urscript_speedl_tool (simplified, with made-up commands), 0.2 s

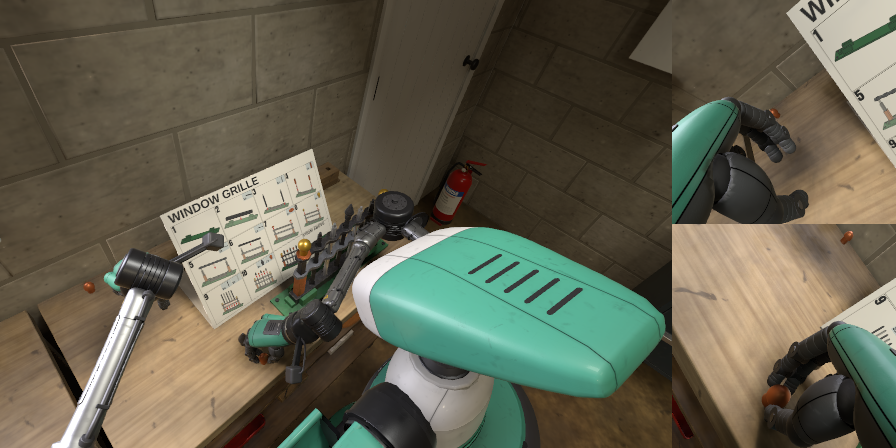R -45 792 337, -1 100 -2, -97 0 24, 14, tips 15 31 125, 24 60 126, 6 61 126, -10 40 59, -20 38 56. L -245 601 359, 1 100 1, 71 1 -70, 35, tips 15 -22 124, 24 -72 125, 6 -72 125, -10 -40 66, -22 -39 59. Base. Camera 815, 11 71 69, 99 -15 0

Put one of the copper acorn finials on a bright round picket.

right: speedl(in_tool([-0.006, 0.002, -0.053, 0.00, 0.00, 0.00]), a=5)
right: rq_move(254)
right: set_thumb([0.000, 0.000, 0.000])
right: set_index([0.000, 0.000, 0.000])
right: set_middle([0.000, 0.000, 0.000])
right: set_ring([0.000, 0.000, 0.000])
right: set_little([0.000, 0.000, 0.000])
left: speedl(in_tool([0.000, 0.000, 0.000, 0.00, 0.00, 0.00]), a=5)
left: rq_move(162)
left: set_thumb([0.000, 0.000, 0.000])
left: set_index([0.000, 0.000, 0.000])
left: set_middle([0.000, 0.000, 0.000])
left: set_ring([0.000, 0.000, 0.000])
left: set_little([0.000, 0.000, 0.000])
set_base([0.000, 0.000, 0.00])
